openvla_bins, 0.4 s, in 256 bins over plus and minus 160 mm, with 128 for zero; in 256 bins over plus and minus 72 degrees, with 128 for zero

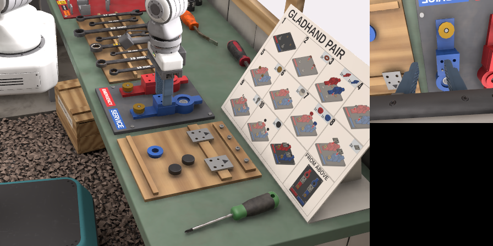R -49 -66 1309, -5 82 58, -33 -56 76, 41. Base. Camera 775, 5 -82 -57

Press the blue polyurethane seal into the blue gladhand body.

121 167 72 128 128 128 96 128 128 128
